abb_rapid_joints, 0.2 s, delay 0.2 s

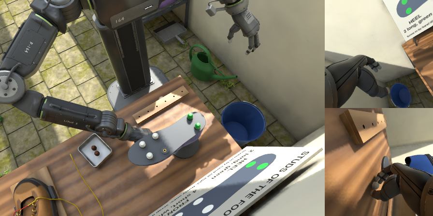R joints 72 60 -108 106 51 -12 -28, 508 -189 16, 57 -5 -82, 8 100 0, 25, tips 13 20 104, 20 58 105, 6 58 105, -9 34 55, -18 33 50. L joints 140 53 -128 133 76 -76 96, 449 206 286, 0 0 -100, -95 -32 0, 53, tips 13 -7 104, 20 -72 106, 5 -72 105, -8 -34 55, -18 -33 50. Torso joints 701. Base. Camera 762 -245 864, -39 20 -90, 52 86 -4
T_ROB_R: MoveAbsJ [72.4,59.9,-108.5,106.4,51.4,-12.5,-27.6], vmax, fine, tool0;
T_ROB_R: g_MoveTo 25.0;
T_ROB_R: Set_thumb [12.8,20.3,104.5];
T_ROB_R: Set_index [19.7,57.8,105.0];
T_ROB_R: Set_middle [5.7,58.0,105.1];
T_ROB_R: Set_ring [-8.7,33.9,55.3];
T_ROB_R: Set_little [-18.1,33.0,50.2];
T_ROB_L: MoveAbsJ [139.7,52.6,-127.7,132.8,75.7,-75.8,96.2], vmax, fine, tool0;
T_ROB_L: g_MoveTo 52.8;
T_ROB_L: Set_thumb [12.9,-6.7,104.3];
T_ROB_L: Set_index [20.2,-72.1,105.6];
T_ROB_L: Set_middle [5.5,-72.0,105.2];
T_ROB_L: Set_ring [-8.4,-33.9,55.4];
T_ROB_L: Set_little [-18.3,-32.7,49.7];
Set_torso [701.0];
Set_base [0.0,0.0,0.0];

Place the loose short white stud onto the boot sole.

T_ROB_R: MoveAbsJ [72.3,59.8,-108.6,106.0,51.4,-12.3,-27.7], vmax, fine, tool0;
T_ROB_R: g_MoveTo 15.8;
T_ROB_R: Set_thumb [12.8,25.3,104.5];
T_ROB_R: Set_index [19.6,53.7,104.9];
T_ROB_R: Set_middle [5.7,53.0,105.1];
T_ROB_R: Set_ring [-8.7,34.3,55.1];
T_ROB_R: Set_little [-17.8,32.6,49.8];
T_ROB_L: MoveAbsJ [139.6,52.4,-127.7,132.7,75.7,-75.7,96.1], vmax, fine, tool0;
T_ROB_L: g_MoveTo 52.7;
T_ROB_L: Set_thumb [12.9,-6.5,104.3];
T_ROB_L: Set_index [20.2,-72.2,105.7];
T_ROB_L: Set_middle [5.4,-71.8,105.1];
T_ROB_L: Set_ring [-8.5,-34.6,55.2];
T_ROB_L: Set_little [-17.8,-32.3,49.5];
Set_base [0.1,0.1,0.0];
